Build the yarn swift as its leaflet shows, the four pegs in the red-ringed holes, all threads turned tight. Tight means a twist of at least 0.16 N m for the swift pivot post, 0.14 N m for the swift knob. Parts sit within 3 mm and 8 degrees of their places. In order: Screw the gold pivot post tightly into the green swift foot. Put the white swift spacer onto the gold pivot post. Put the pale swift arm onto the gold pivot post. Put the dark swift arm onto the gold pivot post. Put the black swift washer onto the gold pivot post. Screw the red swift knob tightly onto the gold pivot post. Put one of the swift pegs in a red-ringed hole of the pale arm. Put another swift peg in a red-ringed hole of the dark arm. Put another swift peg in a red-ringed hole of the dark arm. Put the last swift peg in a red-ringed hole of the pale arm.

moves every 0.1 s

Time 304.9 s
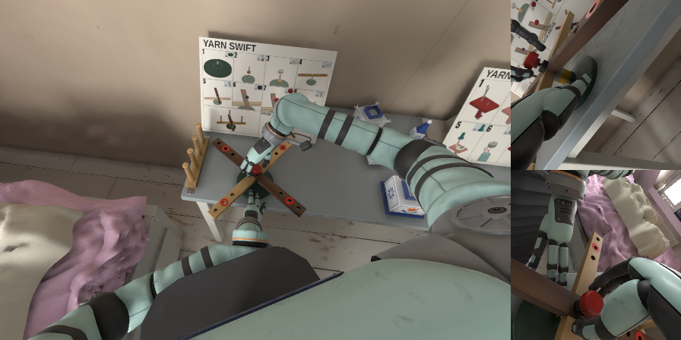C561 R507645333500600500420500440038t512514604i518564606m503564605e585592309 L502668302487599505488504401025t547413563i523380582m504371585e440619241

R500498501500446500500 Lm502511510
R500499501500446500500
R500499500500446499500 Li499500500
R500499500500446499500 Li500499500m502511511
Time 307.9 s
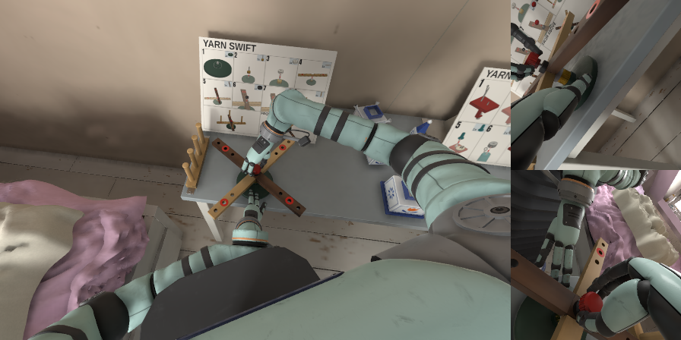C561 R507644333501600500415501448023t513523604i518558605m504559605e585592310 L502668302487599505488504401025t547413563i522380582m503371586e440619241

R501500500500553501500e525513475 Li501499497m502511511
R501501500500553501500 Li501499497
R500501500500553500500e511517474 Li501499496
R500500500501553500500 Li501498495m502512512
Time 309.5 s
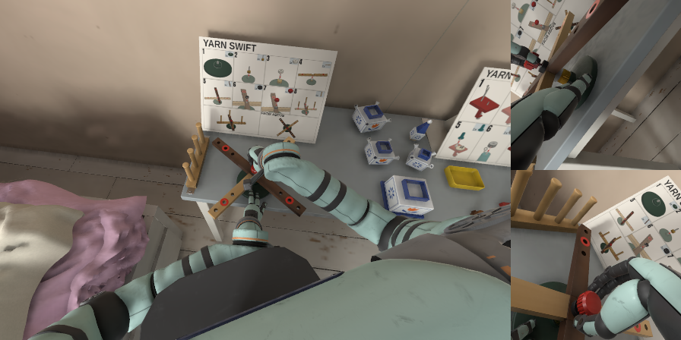C561 R506644333500600500465500594034t513517604i518564605m504563606e580618276 L502668302487599505488504401025t547413563i522379581m503371585e440619242

Rt499496500
R500501500i499500500
hold
hold
hold
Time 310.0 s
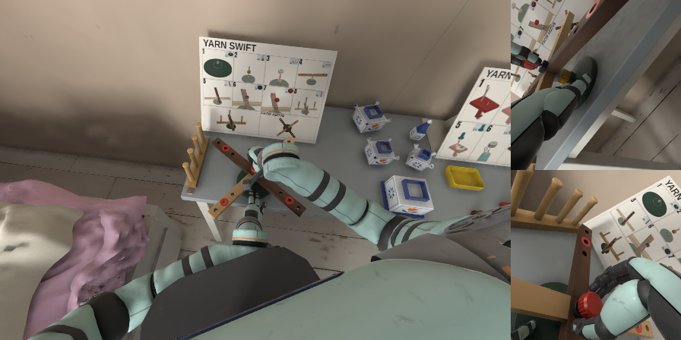C561 R506645333500600500465500594038t513514604i517565605m504564606e580618276 L502668302487599505488504401025t547413563i522379581m503371585e440619242

R501499499500489500500
R501499499500475500500 Lm503513512
R502500500499461501500
R503500500499451501500
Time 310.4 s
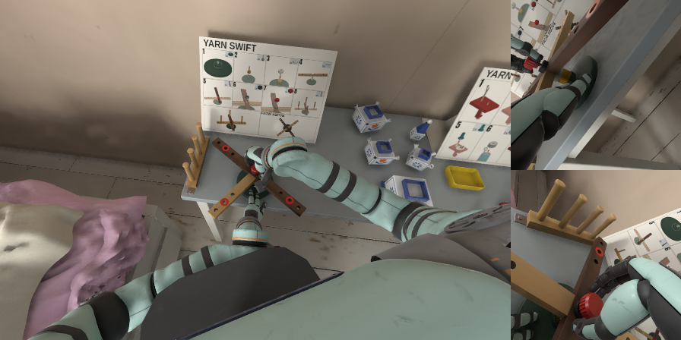C561 R506645333501600500434500575038t513514604i517564605m504564606e589610284 L502668302487599505488504401025t547413563i522379581m504371585e440619242

R503500500499447501500e520460543
R503499501499446501500
R503498501499447501500e493471538
R502498502499447501500
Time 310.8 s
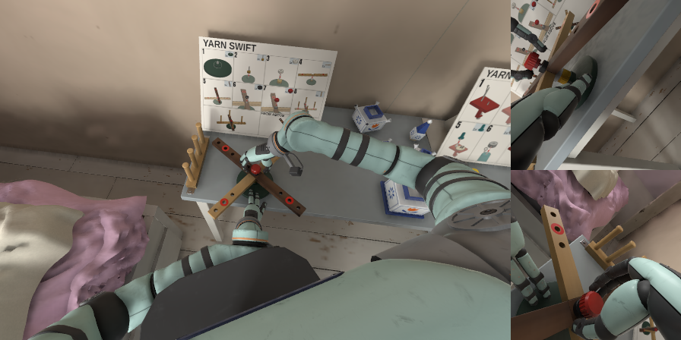C561 R506645333501600501400501504038t513514604i517564605m504564606e595595300 L502668302487599505488504401025t547413563i522379581m504371585e440619241

R502499501499446501500
R502498501499445501500e461492529
R501498501499445500500
R500499501499446500500
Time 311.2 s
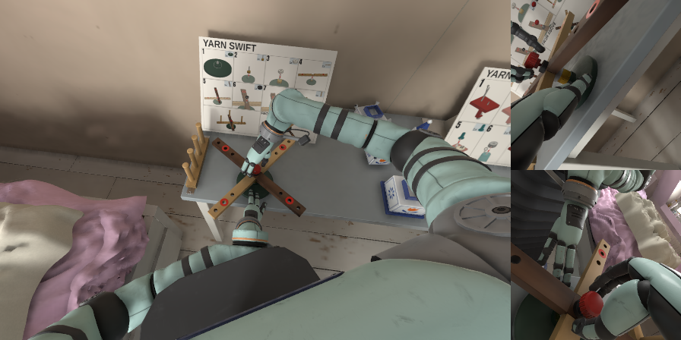C561 R507645333500600501430500428038t513514604i517564605m504564606e582590312 L502668302487599505488504401025t547413563i522379581m504371585e440619241

R500499500499446500500
R500499500500446500500
R500499501500446500500
R501498500500447499500t500502500i500498500m500498500 Lm502514512
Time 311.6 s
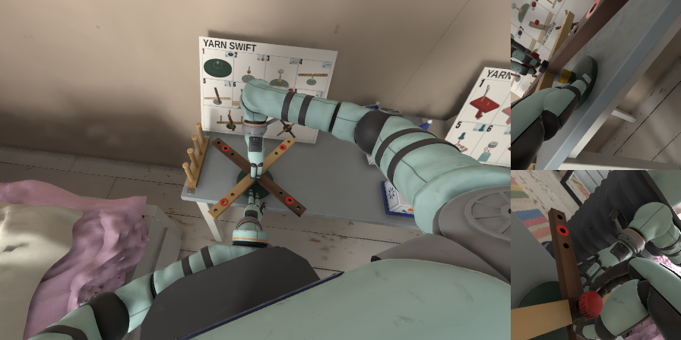C561 R506645334499600500505500400038t513514604i517564605m504564606e564585320 L502668302487599505488504401025t547413563i522379581m504371585e440619241

R501498500501457499500t500505500i500497500
R500499500500469500500t500502500i500498500
R501500499500484500500t500506499i500497499m500497499
R502500499500495499500t500499500i501500500m499500500 Lm502514513
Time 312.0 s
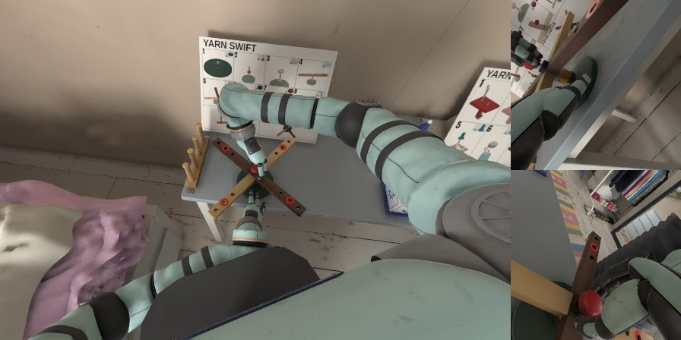C561 R506644334499600499550500413033t513517604i517562605m504562605e556583322 L502668302487599505488504401025t547413563i523379581m504371585e440619241

Rt500499500
R501499500t500501500i500499500m500498500
Rt500504500i500496500m500495500
Rm500495500
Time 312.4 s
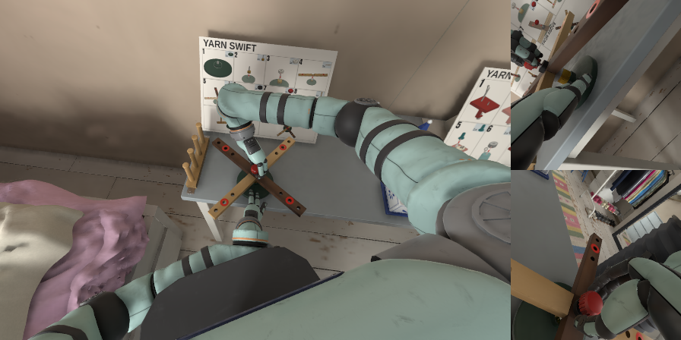C561 R506644334500600499552499415029t513519604i518561605m503560605e556583322 L502668302487599505488504401025t547413563i523379581m504371585e440619241

Rt500504500i500501500m500500499
Rt500504500m500501499
Rt500502500i500498500m500498500
Rt501508498i499492499m500494499 Lm502514513
Rt501515495i499487497m500491498
